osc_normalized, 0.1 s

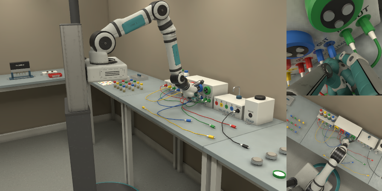R 672 133 54, 69 32 -65, -66 -8 -75, 20, tips 0 30 93, 9 5 146, -4 -9 130, 7 -13 112, -9 2 146. Base. Camera -125 -1476 578, 25 93 -27, 96 -27 -3

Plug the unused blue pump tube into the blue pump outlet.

[0.000, 0.000, 0.000, 0.000, 0.000, 0.000, 0.69, 0.000, 0.000, 0.000, 0.000, 0.000, 0.000, 0.000, 0.000, 0.000, 0.000, 0.000, 0.000, -0.007, 0.002, 0.000, 0.000, 0.000, 0.000]
